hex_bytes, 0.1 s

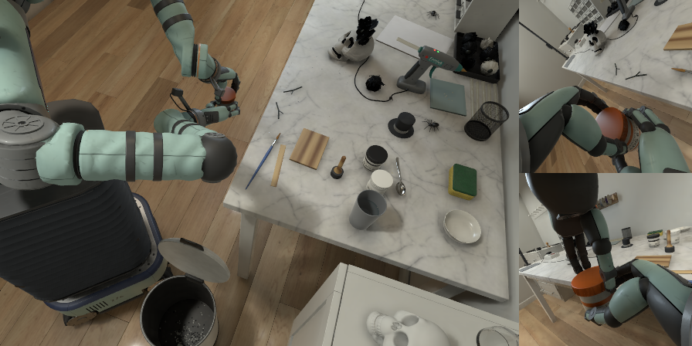R -47 769 733, 18 45 88, 98 -10 -15, 44, tips 14 12 104, 16 69 106, 2 68 107. L -41 736 735, 0 100 0, -62 1 -79, 51, tips 12 -6 105, 18 -69 105, 4 -71 105. Camera 1593, 6 84 54, 100 -7 0

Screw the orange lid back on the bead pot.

7FD8067F98C484E7AFA4B8008008008008008008008008007FC8078008097FEA218D7800800800800800800800800800
